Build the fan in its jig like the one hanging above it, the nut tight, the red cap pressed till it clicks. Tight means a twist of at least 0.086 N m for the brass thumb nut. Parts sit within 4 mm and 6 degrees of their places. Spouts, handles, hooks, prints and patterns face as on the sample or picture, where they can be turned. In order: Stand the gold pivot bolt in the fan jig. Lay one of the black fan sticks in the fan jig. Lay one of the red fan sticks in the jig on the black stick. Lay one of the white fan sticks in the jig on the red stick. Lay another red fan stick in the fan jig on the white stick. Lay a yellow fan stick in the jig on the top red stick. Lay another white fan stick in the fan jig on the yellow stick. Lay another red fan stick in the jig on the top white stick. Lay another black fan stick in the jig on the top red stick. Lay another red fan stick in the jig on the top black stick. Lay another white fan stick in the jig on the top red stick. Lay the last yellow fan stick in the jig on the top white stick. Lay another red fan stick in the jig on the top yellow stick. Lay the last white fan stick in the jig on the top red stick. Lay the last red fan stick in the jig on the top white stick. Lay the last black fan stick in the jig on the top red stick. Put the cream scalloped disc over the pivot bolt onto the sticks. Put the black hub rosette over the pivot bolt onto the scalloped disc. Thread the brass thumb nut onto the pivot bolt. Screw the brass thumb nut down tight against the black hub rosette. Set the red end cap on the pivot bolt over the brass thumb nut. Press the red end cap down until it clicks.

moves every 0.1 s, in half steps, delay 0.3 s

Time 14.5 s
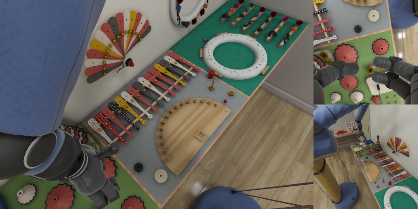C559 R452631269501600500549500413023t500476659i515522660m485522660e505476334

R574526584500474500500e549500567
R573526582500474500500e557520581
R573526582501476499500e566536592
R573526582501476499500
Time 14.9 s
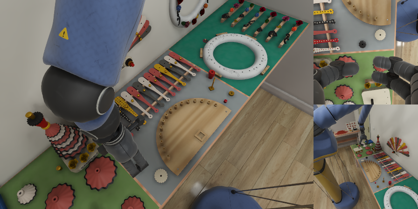C559 R467637287500600500564500423023t500476659i515522660m485522660e514474346

R573526582501474499500
R572526581501474499500e560506558
R573526580501474499500e562502554
R572526581500476500500e566504556
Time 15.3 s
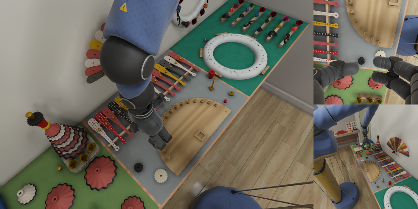C559 R483643305500600500577500436023t500476659i515522660m485522660e527479364

R573526582500476500500e572508556
R573526582500476500500e573508554
R573526582501474499500e570510549
R573524582501474499500e577510550
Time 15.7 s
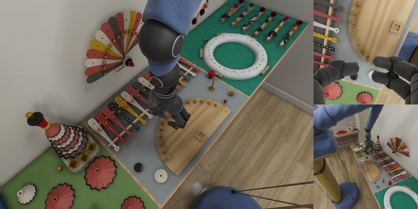C559 R498649322500600500587500451023t500476659i515522660m485522660e541479375

R573526582500474500500e599528560
R573526582500476500500e617542567
R574526584501476499500e623550564
R574526581503474500500e623550556
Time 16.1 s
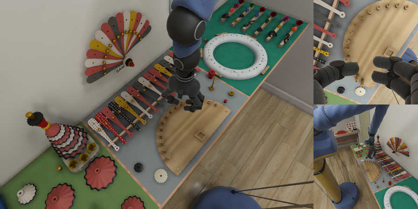C559 R514655340500600499595500469023t500476659i515522660m485522660e556481386

R572526581503474500500e624546549
R573526582501474499500e624546540
R573526582501476499500e621544532
R570524580500476500500e619540523
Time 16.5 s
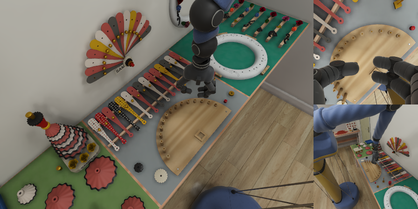C559 R529661358500600500599500487023t500476659i515522660m485522660e581489398

R570524580501476501500e626546519
R570526580501476501500e634564514
R572526581501476499500e640572508
R569530575501476499500e634584499
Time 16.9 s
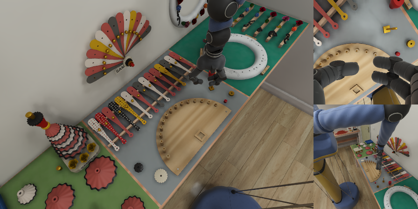C559 R544667375500600499600500505023t500476659i515522660m485522660e607498405

R559532565503480500500e612578494
R539534540503486500500
R517524520e544552493
R501516504e527542496
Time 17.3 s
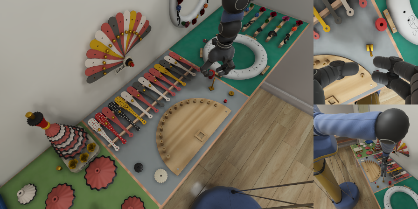C559 R559674392500600499598500522023t500476659i515522660m485522660e635511406

R501506499500500500500
R499496499
hold
hold
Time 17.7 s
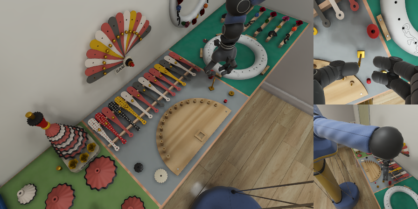C559 R563679396500600500597500526023t500476659i515522660m485522660e646523405

hold
R499496496
R497494494
R497494494
hold
